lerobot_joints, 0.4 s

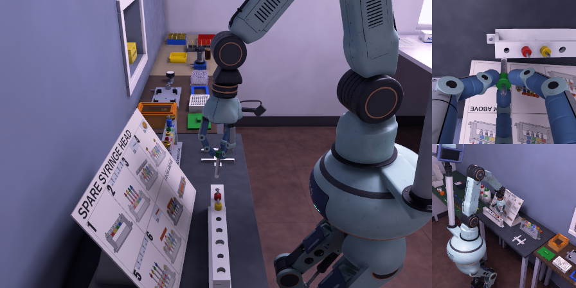R joints -6 3 129 3 36 -55, 345 47 988, 6 5 -100, 52 85 7, 13, tips 0 -15 146, 12 7 146, -13 7 146. Torso joints 273. Base. Camera 401 823 1452, -5 -87 -49, -100 5 1
{"j1.pos": -5.9, "j2.pos": 2.7, "j3.pos": 129.4, "j4.pos": 2.6, "j5.pos": 36.0, "j6.pos": -55.0, "grip.pos": 9, "thumb_x.pos": 0.0, "thumb_y.pos": -14.5, "thumb_z.pos": 146.4, "index_x.pos": 12.1, "index_y.pos": 6.8, "index_z.pos": 146.5, "middle_x.pos": -13.0, "middle_y.pos": 7.1, "middle_z.pos": 146.2, "t1.pos": 273.3, "forward.pos": 0.0, "left.pos": 0.0, "turn_left.pos": 0.0}

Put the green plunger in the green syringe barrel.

{"j1.pos": 4.1, "j2.pos": 0.9, "j3.pos": 129.8, "j4.pos": 5.2, "j5.pos": 29.0, "j6.pos": -65.0, "grip.pos": 0, "thumb_x.pos": 0.0, "thumb_y.pos": -5.9, "thumb_z.pos": 142.4, "index_x.pos": 1.3, "index_y.pos": 0.9, "index_z.pos": 140.7, "middle_x.pos": -1.8, "middle_y.pos": 1.1, "middle_z.pos": 140.2, "t1.pos": 273.3, "forward.pos": 0.1, "left.pos": 0.1, "turn_left.pos": 0.0}
